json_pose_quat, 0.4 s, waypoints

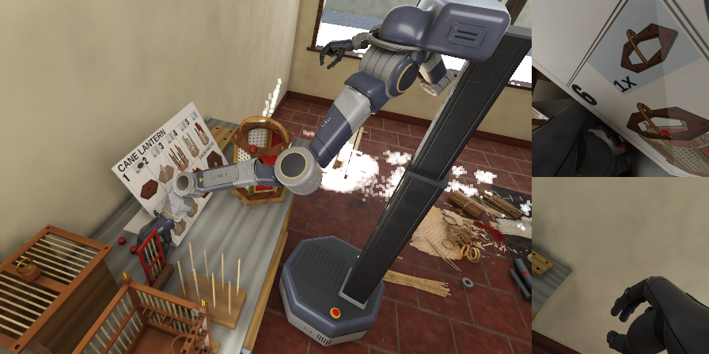R 417 -353 335, 35 7 -93, 91 20 36, 19, tips 15 30 124, 24 64 126, 7 64 125, -10 40 66, -22 39 59. L 443 643 26, -30 27 -91, -67 -74 0, 11, tips 15 -33 124, 24 -58 125, 6 -60 125, -10 -40 60, -21 -40 54. Base. Camera -5 890 735, 36 -67 -65, -84 -53 9
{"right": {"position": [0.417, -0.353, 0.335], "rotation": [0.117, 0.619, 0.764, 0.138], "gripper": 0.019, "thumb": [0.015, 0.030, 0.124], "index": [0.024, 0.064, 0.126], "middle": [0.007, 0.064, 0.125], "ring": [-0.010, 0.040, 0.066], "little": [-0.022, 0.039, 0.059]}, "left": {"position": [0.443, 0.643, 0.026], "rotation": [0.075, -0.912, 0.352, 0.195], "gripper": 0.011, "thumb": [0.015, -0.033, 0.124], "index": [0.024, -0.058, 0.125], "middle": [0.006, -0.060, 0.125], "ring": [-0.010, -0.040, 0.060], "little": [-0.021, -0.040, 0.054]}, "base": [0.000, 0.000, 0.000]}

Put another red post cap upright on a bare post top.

{"right": {"index": [0.024, 0.064, 0.125], "ring": [-0.010, 0.040, 0.065], "little": [-0.021, 0.039, 0.059]}, "left": {"position": [0.442, 0.644, 0.114], "rotation": [0.082, -0.902, 0.378, 0.192], "gripper": 0.000, "thumb": [0.016, -0.041, 0.122], "index": [0.023, -0.055, 0.124], "middle": [0.006, -0.056, 0.123], "ring": [-0.010, -0.041, 0.058], "little": [-0.021, -0.040, 0.052]}}
